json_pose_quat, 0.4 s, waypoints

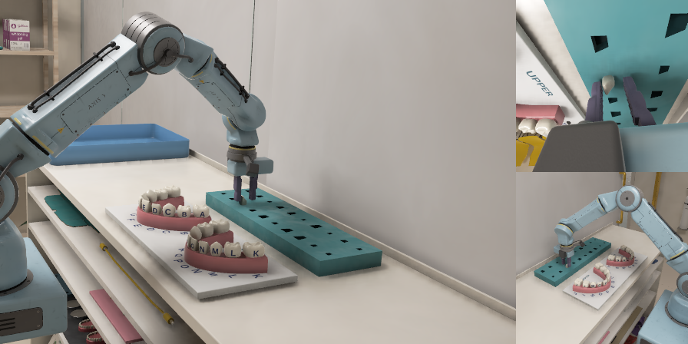R 638 99 55, 0 0 -100, 100 -1 0, 28. Base. Camera -87 -1200 471, 50 84 -23, 87 -50 6
{"arm": {"position": [0.638, 0.099, 0.055], "rotation": [0.001, 0.710, 0.705, 0.000], "gripper": 0.028}, "base": [0.000, 0.000, 0.000]}

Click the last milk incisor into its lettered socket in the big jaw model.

{"arm": {"position": [0.638, 0.099, 0.047], "rotation": [0.001, 0.709, 0.705, 0.002]}, "base": [0.000, -0.001, 0.000]}
